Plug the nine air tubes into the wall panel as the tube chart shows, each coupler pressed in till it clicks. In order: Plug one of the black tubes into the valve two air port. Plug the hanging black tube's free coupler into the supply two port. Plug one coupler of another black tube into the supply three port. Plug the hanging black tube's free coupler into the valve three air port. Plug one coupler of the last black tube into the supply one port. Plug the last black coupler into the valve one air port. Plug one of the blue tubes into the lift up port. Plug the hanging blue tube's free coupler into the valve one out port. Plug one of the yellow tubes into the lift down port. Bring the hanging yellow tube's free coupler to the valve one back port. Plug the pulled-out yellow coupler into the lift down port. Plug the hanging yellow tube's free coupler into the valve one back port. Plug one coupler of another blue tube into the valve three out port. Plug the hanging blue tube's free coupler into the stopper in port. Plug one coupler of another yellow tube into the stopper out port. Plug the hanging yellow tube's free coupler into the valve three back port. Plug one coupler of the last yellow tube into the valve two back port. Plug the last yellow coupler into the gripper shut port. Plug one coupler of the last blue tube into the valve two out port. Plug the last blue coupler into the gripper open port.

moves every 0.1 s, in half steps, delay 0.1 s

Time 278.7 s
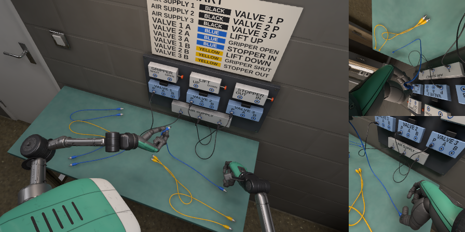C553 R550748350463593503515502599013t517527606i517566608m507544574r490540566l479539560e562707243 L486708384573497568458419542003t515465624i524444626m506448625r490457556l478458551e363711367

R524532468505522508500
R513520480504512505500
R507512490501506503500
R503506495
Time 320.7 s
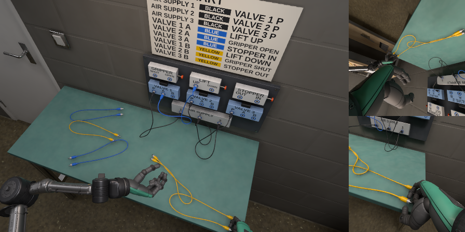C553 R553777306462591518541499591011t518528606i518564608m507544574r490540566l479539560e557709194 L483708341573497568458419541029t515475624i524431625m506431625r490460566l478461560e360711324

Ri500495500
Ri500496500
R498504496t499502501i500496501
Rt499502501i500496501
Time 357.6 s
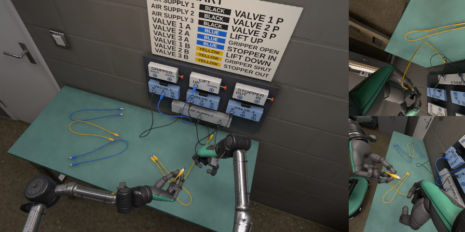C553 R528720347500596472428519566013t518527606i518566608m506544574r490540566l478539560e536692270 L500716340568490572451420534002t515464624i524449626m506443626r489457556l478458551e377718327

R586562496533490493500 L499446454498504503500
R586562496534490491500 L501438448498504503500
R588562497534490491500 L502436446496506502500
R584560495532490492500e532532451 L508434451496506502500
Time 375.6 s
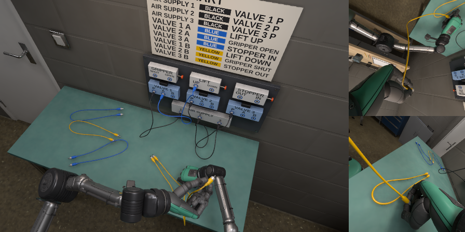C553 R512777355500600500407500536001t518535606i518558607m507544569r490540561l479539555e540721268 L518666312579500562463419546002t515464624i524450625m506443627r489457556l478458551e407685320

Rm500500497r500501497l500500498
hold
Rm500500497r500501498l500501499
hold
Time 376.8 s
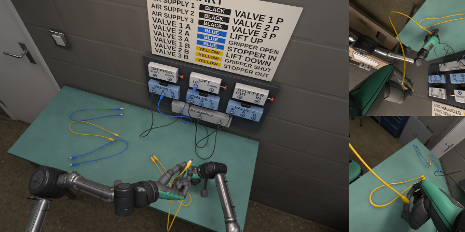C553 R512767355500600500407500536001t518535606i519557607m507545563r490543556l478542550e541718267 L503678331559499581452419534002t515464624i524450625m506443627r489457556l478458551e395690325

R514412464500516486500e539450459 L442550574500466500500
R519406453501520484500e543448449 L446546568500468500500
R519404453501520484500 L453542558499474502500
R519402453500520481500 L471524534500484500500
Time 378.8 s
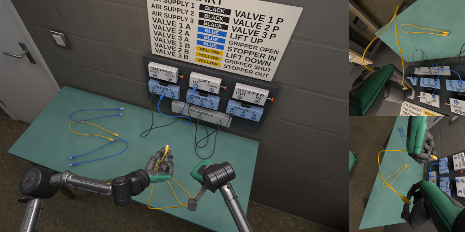C553 R525702327538593495437530572001t518535606i519557607m507545563r490543556l478542550e552687245 L488691350534500594444419520001t515463624i523452625m506443627r489457556l478458551e384697327

B520490500
B525488500
B530487500
B533485500
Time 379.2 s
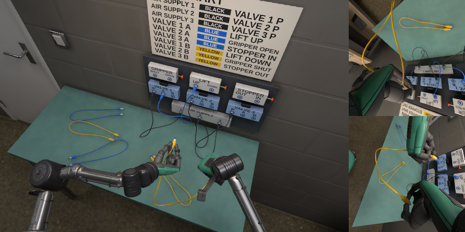C553 R533703334538593495437530572001t518535606i519557607m507545563r490543556l478542550e559687251 L495691358534500594444419520001t515463624i523452625m506443627r489457556l478458551e391697333

B535484500
B535483500
B535483500
B533484500
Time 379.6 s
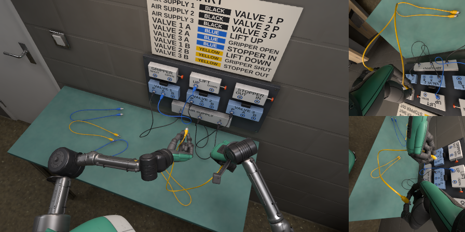C553 R545703346538593495437530572001t518535606i519557607m507545563r490543556l478542550e570687262 L507691370534500594444419520001t515463624i523452625m506443627r489457556l478458551e402697345

B530486500
B525488500
B520491500
B514494500
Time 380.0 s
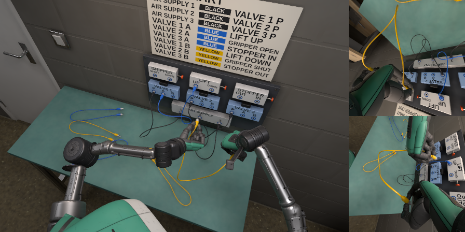C553 R554703356537593495437530572001t518535606i519557607m507545563r490543556l478542550e580687272 L517691379534500594444419520001t515463624i523452625m506443627r489457556l478458551e412697355

B507497499
hold
hold
hold
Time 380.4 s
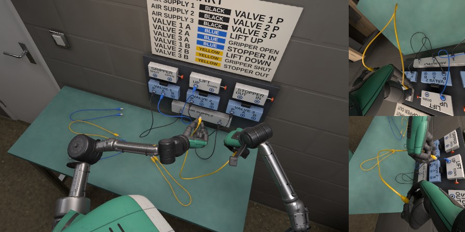C553 R556703357537593495437530572001t518535606i519557607m507545563r490543556l478542550e583687275 L518691381534500594444419520001t515463624i523452625m506443627r489457556l478458551e415697358

hold
Rt503508496i501492496
hold
hold
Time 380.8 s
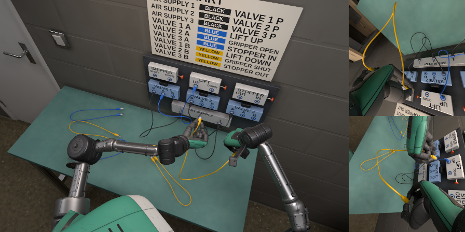C553 R556703357537593495437530572001t519535606i519557607m507545563r490543556l478542550e583687275 L519691381534500594444419520001t515463624i523452625m506443627r489457556l478458551e415697358

hold
hold
L512500522
L522500547
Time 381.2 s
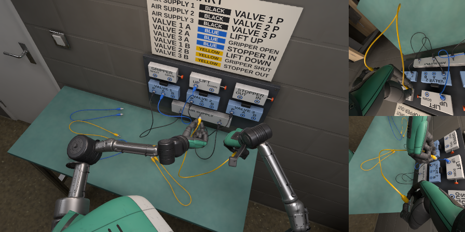C553 R556703357538593495437530572001t520535606i519557607m507545563r490543556l478542550e583687275 L519691381534500594444419520001t515463624i523452625m506443627r489457556l478458551e415697358

L529502565
L531500573500502500500
L532500578
L529500576
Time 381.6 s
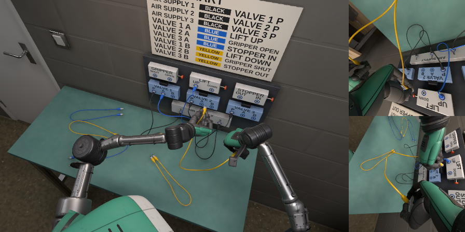C553 R556703357538593495437530572001t520535606i519557607m507545563r490543556l478542550e583687275 L525691396534500594444419520001t515463624i523452625m506443627r489457556l478458551e419697358

Rt500508497 L522500562
L515500543502500501500
L509500523
L505498510
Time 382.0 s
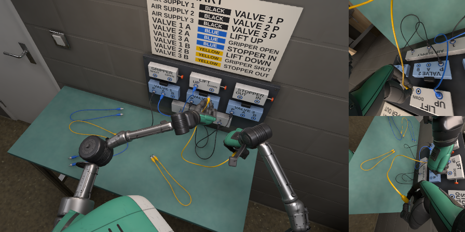C553 R556703357538593495437530572001t519535606i519558607m507545563r490543556l478542550e583687275 L530691408534500594445419520001t515463624i523452625m506443627r489457556l478458551e425698357

L501498503
hold
hold
hold
hold
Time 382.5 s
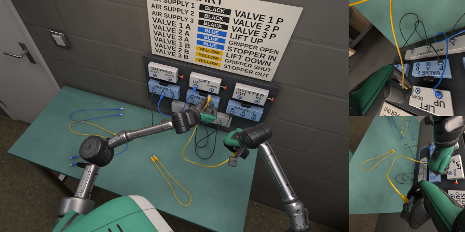C553 R556703357538593495437530572001t519535606i519558607m507545563r490543556l478542550e583687275 L530691408535500594445419520001t515463624i523452625m506443627r489457556l478458551e426698357

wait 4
L499500504500502500500
L501500524494504501500t501484495i498505498m500512495
L502502542492506502500t502483494i498506497m500512494
L506500535493506503500
L508502517m499513494
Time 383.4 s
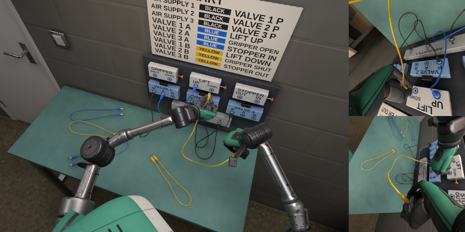C553 R556703357538593495437530572001t519535606i519558607m507545563r490543556l478542550e583687275 L531691413537503593446419524000t515462624i523452624m506442627r489457556l478458551e427698357

L510498507
L510500507
L506500509
L502500511
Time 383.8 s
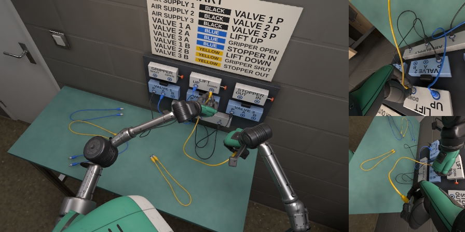C553 R556703357538593495437530572001t519535606i519558607m507545563r490543556l478542550e583687275 L533691416538505592447419526000t515462624i523452624m506442627r489457556l478458551e430698356

hold
hold
hold
hold
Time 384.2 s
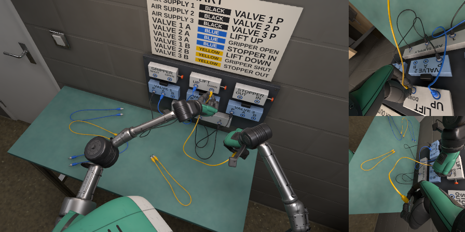C553 R556703357538593495437530572001t519535606i519558607m507545563r490543556l478542550e583687275 L533691417538504592447419526000t515462624i523453624m506442627r489457556l478458551e430698356

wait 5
L498500503
L494500501t501487495i499503499m500510495r500501502l500500501
L495500497503498499500t500497499i501494501m500503497r501503503l501502503
Rt499508496 L497498493504496498500t500505500i501489502m500497498r500502505l501502507
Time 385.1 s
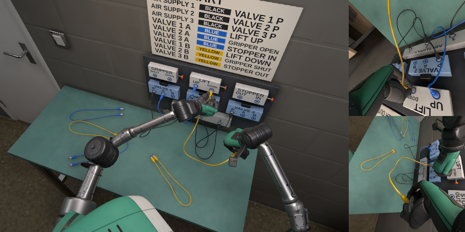C553 R556703357538593495437530572001t519535606i519558607m507545563r490543556l478542550e583687275 L533691417538504592447419526000t515462624i523452624m506442627r489457556l478458551e430698356

L499496490507496497500t500507500i501487501m500497498r500501508l501501504
L497496486506496499500t499507501i500487501m500497499l500500502
Lt500504500i500492499r500500504l500500502
L499498497501498498500t500501500i500498500m500499500r500500502
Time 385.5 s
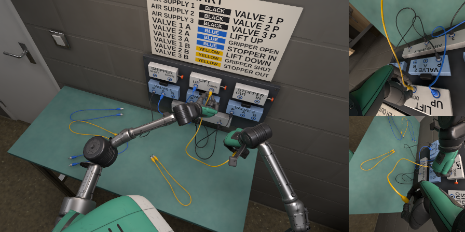C553 R556703357538593495437530572001t518535606i519558607m507545563r490543556l478542550e583687275 L532691415536500593445419521014t515468624i524439626m506438625r490460564l478460556e429698356

Li500502500
L500500500500500500500l501500501
Lt500497500i500503500m500503500l501501501
Lt500496500i500505500m500505500
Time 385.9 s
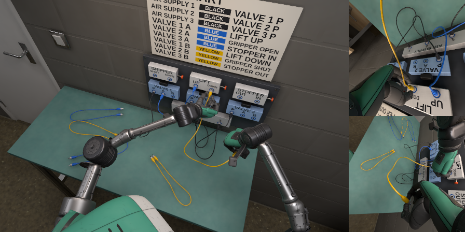C553 R556703357538593495437530572001t518535606i519558607m507545563r490543556l478542550e583687275 L532691415535500594445419521016t515469624i524437626m506437625r490460566l478460558e429698356

Lt500496500i500505500m500505500l500500501
Lt500496500i500506500m500505500
Lt500496500i500506500m500505500
Lt500496500i500506500m500505500
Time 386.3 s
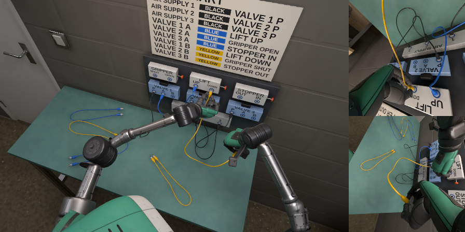C553 R556703357538593495437530572001t518535606i519558607m507545563r490543556l478542550e583687275 L532691415535500594445419521007t515465624i524443626m506443625r490460566l479461559e429698356

Lt500496500i500507499m500505500
Lt500501500i500507499m500505500
Lt500496499i499503499m500502499
Lt500489497i498506498m500505497r500500498l500500498
